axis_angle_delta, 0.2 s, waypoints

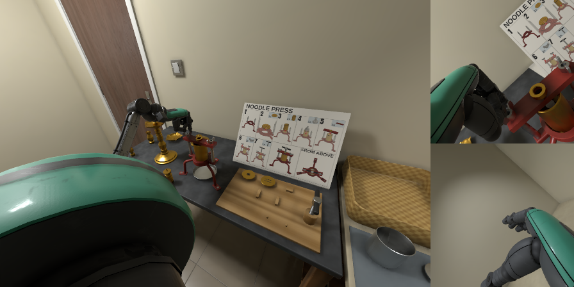R 385 -448 377, 71 70 11, 67 -71 21, 96, tips 15 -12 123, 21 106 124, 4 106 125, -13 107 122, -28 104 102. L 364 618 218, 33 2 -94, -94 -9 -33, 0, tips 21 -44 80, 17 -48 125, 6 -43 75, -10 -40 66, -22 -39 60. Base. Head 52 29. Camera 103 72 519, 49 69 -54, 78 -62 -8

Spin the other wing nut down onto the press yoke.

right position: 0.0 -0.1 0.0
left position: -1.5 -1.9 0.0; rotation: -0.58 -0.59 -0.56 0.1; thumb: 0.0 -0.1 0.0; index: 0.0 -0.1 0.1; middle: 0.0 0.0 0.0; ring: 0.0 0.0 0.0; little: 0.0 0.0 0.0
base: 0.0 0.0 0.0
